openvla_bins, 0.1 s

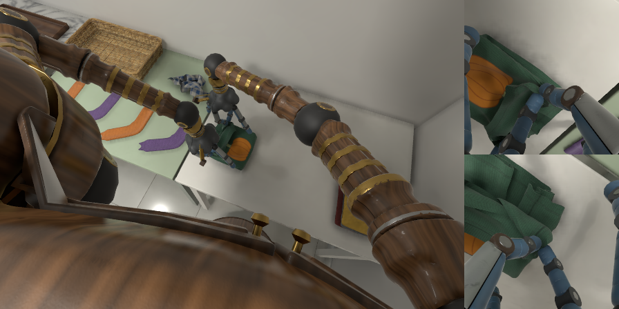R -20 -158 991, 13 53 84, 62 -71 35, 0, tips 0 -14 179, 115 0 177, 1 5 180, -123 0 175. L -89 -13 926, 19 39 90, -59 78 -22, 0, tips 0 9 181, 115 0 177, -1 -10 180, -123 0 175. Base. Camera 916, 0 -41 -91

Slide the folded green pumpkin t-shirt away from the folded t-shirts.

124 128 132 128 128 128 0 128 128 128 128 128 128 128 128 128 128 128 128 124 128 132 128 128 128 0 128 128 128 128 128 128 128 128 128 128 128 128 128 128 128
